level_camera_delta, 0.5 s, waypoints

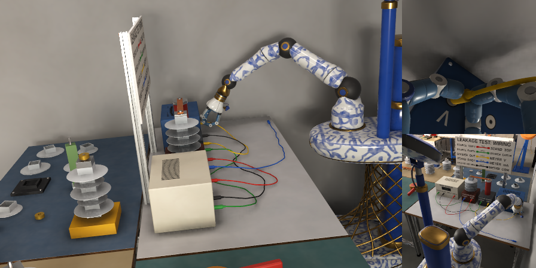R -49 744 2184, -55 83 -1, 16 9 -98, 6, tips 0 -15 133, 6 6 131, -5 8 130. Base. Camera 787, -3 34 94, 100 9 0

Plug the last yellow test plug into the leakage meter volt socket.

R488499498500500500494t500517488i484488484m513486485 B500500500
